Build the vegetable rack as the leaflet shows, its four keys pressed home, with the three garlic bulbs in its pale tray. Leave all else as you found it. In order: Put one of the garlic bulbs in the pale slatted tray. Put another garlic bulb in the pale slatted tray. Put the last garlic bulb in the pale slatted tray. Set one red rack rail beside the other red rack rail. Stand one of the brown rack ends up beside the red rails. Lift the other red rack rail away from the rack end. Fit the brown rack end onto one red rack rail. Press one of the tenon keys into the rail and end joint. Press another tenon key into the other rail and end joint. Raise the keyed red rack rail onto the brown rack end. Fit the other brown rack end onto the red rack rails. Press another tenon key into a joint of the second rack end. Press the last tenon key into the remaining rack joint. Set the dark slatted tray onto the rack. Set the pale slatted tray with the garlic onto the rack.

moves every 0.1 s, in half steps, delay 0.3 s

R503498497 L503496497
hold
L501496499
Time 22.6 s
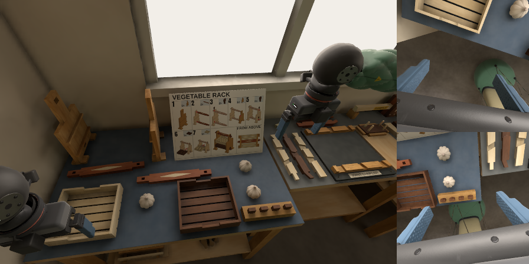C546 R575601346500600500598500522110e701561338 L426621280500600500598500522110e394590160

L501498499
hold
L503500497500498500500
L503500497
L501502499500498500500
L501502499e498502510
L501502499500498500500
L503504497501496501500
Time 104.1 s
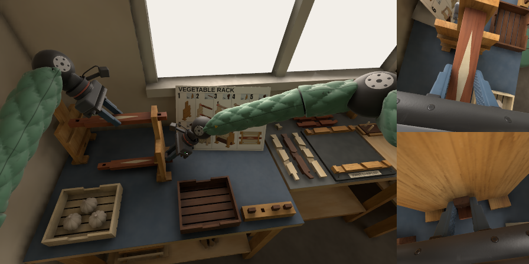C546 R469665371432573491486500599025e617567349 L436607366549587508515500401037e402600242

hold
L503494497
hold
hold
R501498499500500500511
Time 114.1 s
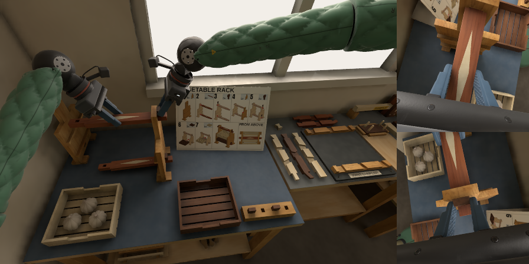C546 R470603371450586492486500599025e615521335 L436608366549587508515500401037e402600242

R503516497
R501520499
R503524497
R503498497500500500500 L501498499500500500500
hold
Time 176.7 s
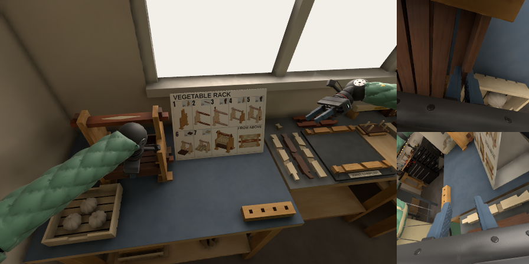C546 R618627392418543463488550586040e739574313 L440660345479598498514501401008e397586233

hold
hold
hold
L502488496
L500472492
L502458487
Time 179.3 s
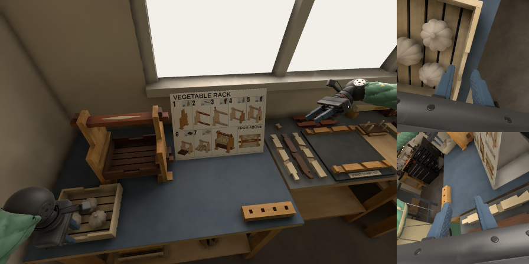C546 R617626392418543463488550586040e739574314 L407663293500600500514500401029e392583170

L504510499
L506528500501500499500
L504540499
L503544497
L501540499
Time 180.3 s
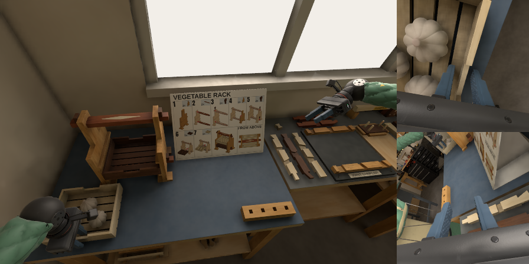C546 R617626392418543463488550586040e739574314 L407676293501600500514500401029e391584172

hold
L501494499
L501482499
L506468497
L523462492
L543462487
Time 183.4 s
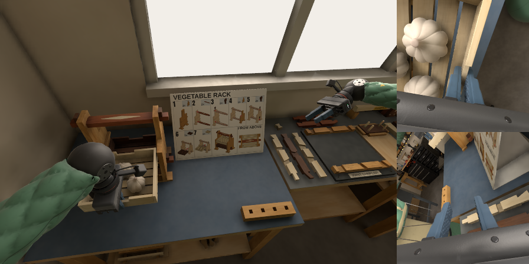C546 R617626392418543463488550586040e739573314 L445638310500600501514501401008e390581197

L491492583e512500585
L492494576e515502580
L493492571e517502575
L493494556e514502561
L495496541e513504548
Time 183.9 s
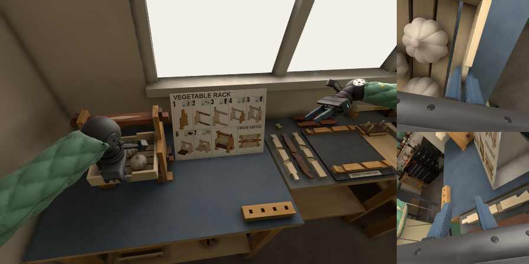C546 R617627392418543463488550586040e739574314 L443639330500600501514501401008e392581213

L498500524e509504536
L498502513e506504524
hold
L500498500
hold
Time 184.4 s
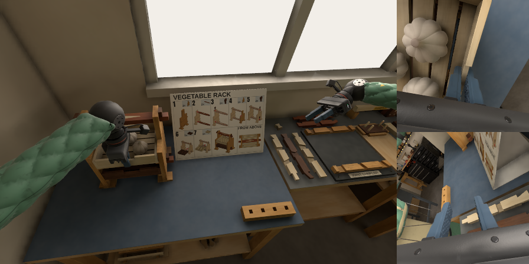C546 R617627392418543463488550586040e739574313 L441639344500600501514501401008e395581225

hold
L501496499
hold
hold
hold
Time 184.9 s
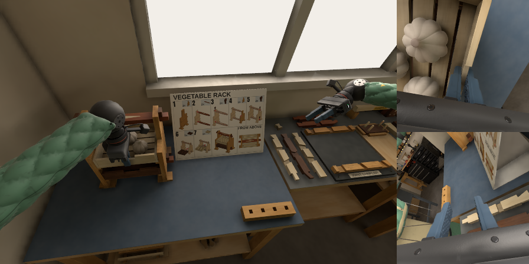C546 R618626392418543463488550586040e739574313 L441639345500600501514501401008e395581226

L500494497
hold
L501494499
hold
L501496499500500500521
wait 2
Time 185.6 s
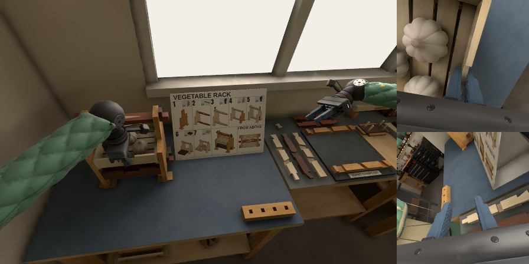C546 R617627392418543463488550586040e739574313 L441639345500600501514501401008e395581226

hold
hold
hold
L500494497
L502480493
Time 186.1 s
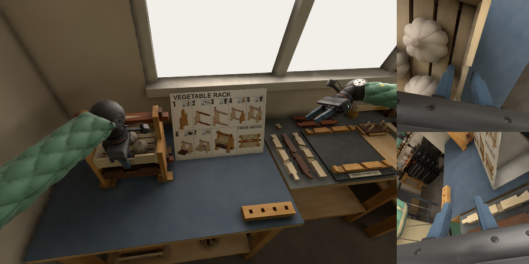C546 R618626392418543463488550586040e739574313 L441639345500600501514501401029e395581226

L502466490
L502458484
L503460477
L505466465
L507470452
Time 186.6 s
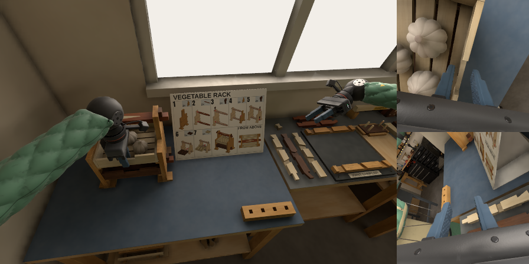C546 R618627392418543463488550586040e739574313 L441635344500600501514501401029e395580225

L507458444
L509440439
L510426441e494482467
L508422445e498480477
L507436458e499486487
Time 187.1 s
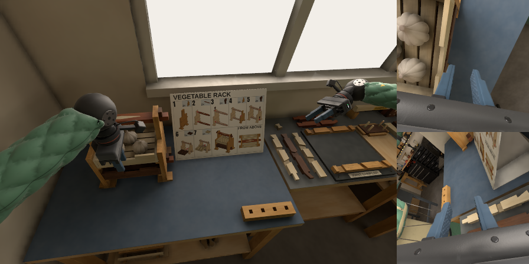C546 R617626392418543463488550586040e739574313 L442624332500600501514501401029e393578216

L503458475e499494496
L503478489
L500494494
hold
hold
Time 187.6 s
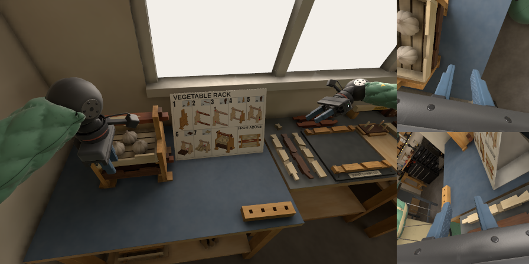C546 R618626392418543463488550586040e739574314 L444609321500600501514501401029e391574207

hold
hold
L501496499
hold
hold
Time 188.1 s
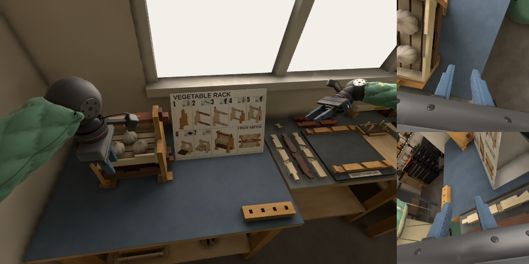C546 R617626392418543463488550586040e739574314 L444609321500600501514501401029e391574207

hold
hold
hold
hold
hold
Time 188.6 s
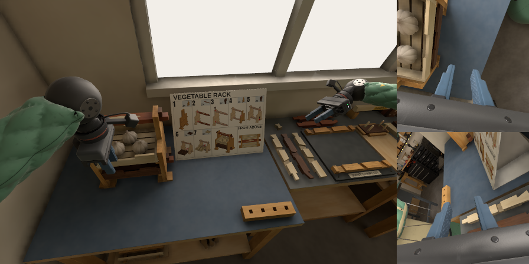C546 R617627392418543463488550586040e739574314 L444609321500600501514501401029e391574207

done
